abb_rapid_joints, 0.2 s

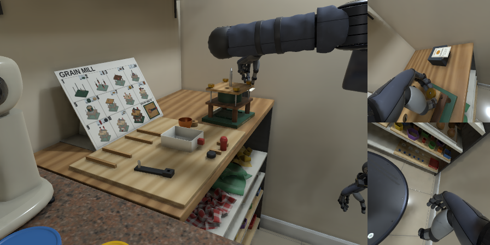R joints -24 12 -7 50 26 -11 -13, 96 -290 488, -37 0 -93, 93 0 -37, 60, tips 15 9 125, 21 84 126, 4 85 125, -12 85 122, -28 87 109. L joints 82 24 -86 107 50 -75 65, 529 -13 1070, -1 0 -100, -93 36 1, 25, tips 17 -26 124, 23 -67 125, 6 -67 125, -10 -42 58, -22 -41 53. Torso joints 799. Camera -155 956 1308, 71 -61 -35, -65 -76 -1
T_ROB_R: MoveAbsJ [-24.1,11.5,-6.7,49.9,26.1,-10.5,-13.1], vmax, fine, tool0;
T_ROB_R: g_MoveTo 60.3;
T_ROB_R: Set_thumb [15.0,9.2,124.5];
T_ROB_R: Set_index [21.0,84.4,125.7];
T_ROB_R: Set_middle [4.1,84.7,125.4];
T_ROB_R: Set_ring [-12.4,84.9,121.7];
T_ROB_R: Set_little [-27.5,86.7,109.4];
T_ROB_L: MoveAbsJ [81.6,24.2,-86.3,106.8,50.1,-75.3,65.0], vmax, fine, tool0;
T_ROB_L: g_MoveTo 25.4;
T_ROB_L: Set_thumb [17.4,-26.4,124.1];
T_ROB_L: Set_index [23.3,-66.8,124.9];
T_ROB_L: Set_middle [5.8,-66.8,124.5];
T_ROB_L: Set_ring [-10.3,-41.5,57.9];
T_ROB_L: Set_little [-22.3,-41.1,53.1];
Set_torso [798.9];

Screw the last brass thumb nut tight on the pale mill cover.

T_ROB_R: MoveAbsJ [-23.9,11.5,-6.9,49.5,26.3,-10.3,-13.1], vmax, fine, tool0;
T_ROB_R: g_MoveTo 60.1;
T_ROB_R: Set_thumb [15.2,9.0,124.5];
T_ROB_R: Set_index [21.0,83.7,125.6];
T_ROB_R: Set_middle [4.0,84.2,125.4];
T_ROB_R: Set_ring [-12.5,85.4,121.7];
T_ROB_R: Set_little [-27.5,86.5,109.4];
T_ROB_L: MoveAbsJ [80.5,15.9,-85.8,103.4,44.6,-95.2,90.6], vmax, fine, tool0;
T_ROB_L: g_MoveTo 22.9;
T_ROB_L: Set_thumb [15.4,-28.9,125.1];
T_ROB_L: Set_index [23.3,-64.8,125.9];
T_ROB_L: Set_middle [6.3,-64.9,125.5];
T_ROB_L: Set_ring [-10.3,-40.5,65.8];
T_ROB_L: Set_little [-21.3,-39.1,60.0];
Set_torso [799.8];
